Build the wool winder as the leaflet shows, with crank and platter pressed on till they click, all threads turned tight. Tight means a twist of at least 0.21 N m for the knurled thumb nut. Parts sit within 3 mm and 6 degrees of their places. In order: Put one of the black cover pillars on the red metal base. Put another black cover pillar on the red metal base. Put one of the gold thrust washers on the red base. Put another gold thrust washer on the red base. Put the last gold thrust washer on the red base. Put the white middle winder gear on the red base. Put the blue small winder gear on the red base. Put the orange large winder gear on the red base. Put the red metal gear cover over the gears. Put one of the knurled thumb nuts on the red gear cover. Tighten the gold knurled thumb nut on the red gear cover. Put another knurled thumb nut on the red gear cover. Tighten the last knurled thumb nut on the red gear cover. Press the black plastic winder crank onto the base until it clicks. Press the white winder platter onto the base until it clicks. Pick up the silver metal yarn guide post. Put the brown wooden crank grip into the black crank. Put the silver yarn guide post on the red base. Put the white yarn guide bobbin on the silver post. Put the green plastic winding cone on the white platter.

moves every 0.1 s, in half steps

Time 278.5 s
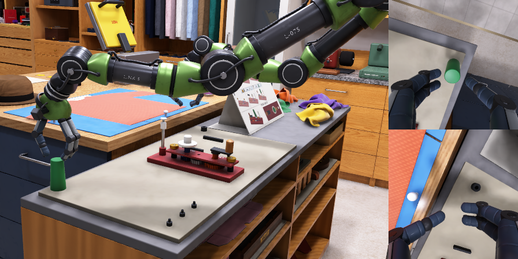C516 R495599661506600500600494503025t500478629i512521631m488521631e589557630 L415599514503600499405503532044t500531646i512470646m488470647e517543510

L506530501
L504530499
L504526499
L504520499
L503512501
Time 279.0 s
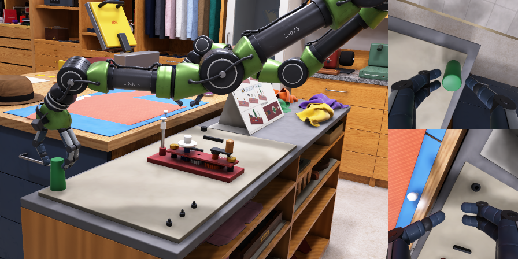C516 R495599661506600500600494503025t500478629i512521631m488521631e589557630 L415606514504600499405504532044t500531646i512470646m488470647e516542509

L503506501
hold
hold
Lt500495500i500504501m500504500
Lt500494500m500505500
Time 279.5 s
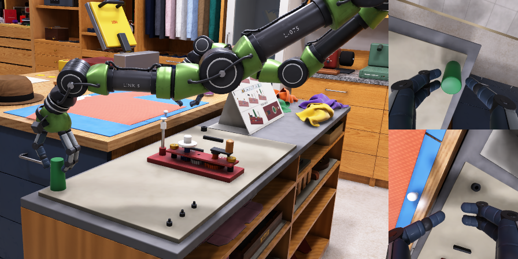C516 R495599661506600500600494503025t500478629i512521631m488521631e589557630 L415607514504600499405504532043t500530646i512471646m488471647e516542509

Lt500494500i500505500m500505500
Lt500494500i500506500m500505500
Lt500494500i500506500m500505500
Lt500494500i500506500m500505500
Lt500499500i500501500m500505500
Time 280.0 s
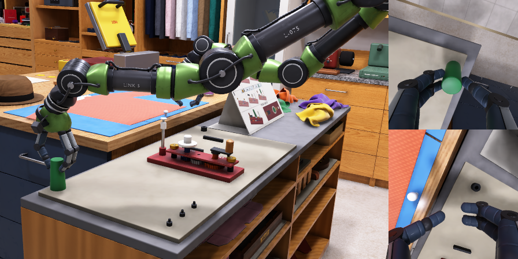C516 R495599661506600500600494503025t500478629i512521631m488521631e589557630 L415607514504600499405504532028t500522646i512477648m488478647e516542509

Lt500497499i500503499m500502500
Lt500493498i500506498m500503499
Lt500490497i500508498m500505498
Lt500492497i500506498m500504498
hold
Li500507498
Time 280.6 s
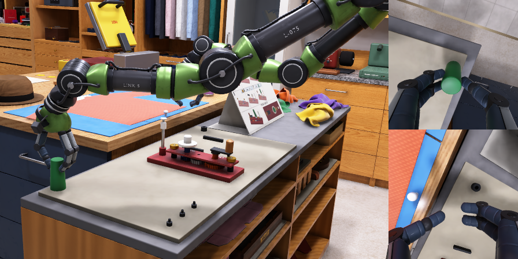C516 R495599661506600500600494503025t500478629i512521631m488521631e589557630 L415607514504600499405504532026t500521645i512477647m488478647e516542509

Lm500505499
hold
hold
hold
L506478501
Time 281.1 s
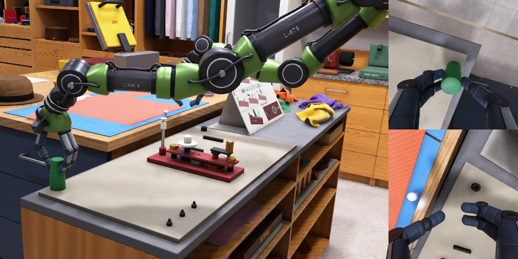C516 R495599661506600500600494503025t500478629i512521631m488521631e589557630 L415607514504600499405504532026t500521645i512477647m488478647e516542509

L509458503500504500500
L519430511500508500500
L538410521500512500500
L563400537500518500500
L585400552500522500500i500508498m500506498
